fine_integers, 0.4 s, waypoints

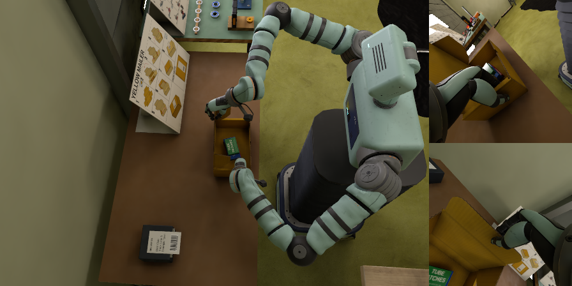R 559 -10 1084, 15 0 -99, 99 4 15, 1, tips 13 31 105, 18 44 106, 4 44 106. L 456 110 866, 0 0 -100, -14 99 0, 4, tips 12 -31 104, 16 -47 105, 4 -48 105. Base. Camera 478 605 2183, 6 -42 -90, -100 -6 -4
55918,-972,108356,21060,21811,1560,64,1273,3054,10486,1801,4400,10594,362,4355,10599,45612,10987,86639,-2137,31326,6,427,1247,-3064,10391,1624,-4652,10483,366,-4850,10494,0,0,0

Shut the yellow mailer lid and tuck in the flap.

54099,-1036,107965,19812,20539,3854,0,1665,5945,8914,1589,2521,9476,456,3259,9889,45620,11053,86529,-2146,31323,8,0,1683,-5787,9031,1651,-2730,9544,430,-3773,10001,11,18,-1
